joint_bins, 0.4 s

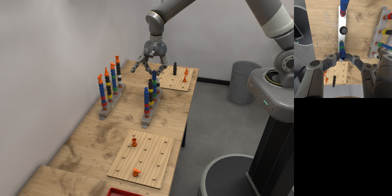R joints 24 32 -9 98 -8 55 -28, 556 -297 211, 5 -2 -100, 92 -40 5, 13, tips 0 -20 176, 30 108 169, 0 17 178, -30 108 169. Torso joints 804. Base. Camera 708 776 840, -8 -80 -60, -99 12 -2

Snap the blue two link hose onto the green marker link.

129 134 129 129 131 121 129 0 128 128 128 128 128 128 128 128 128 128 128 128 128 128 128 128
